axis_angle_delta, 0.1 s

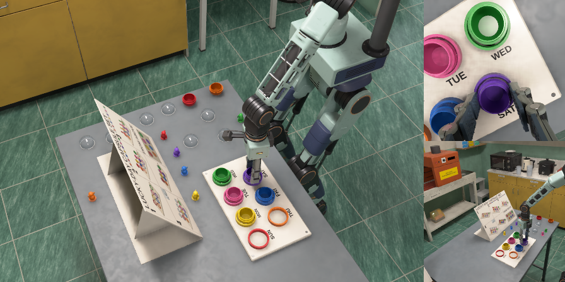R 447 290 852, -1 0 -100, -26 -97 0, 46. Base. Camera 955 1077 2160, -26 -57 -78, -90 43 0

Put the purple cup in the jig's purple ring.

position: 0.0 0.0 -0.3; gripper: 4.0
base: 0.0 0.0 0.0
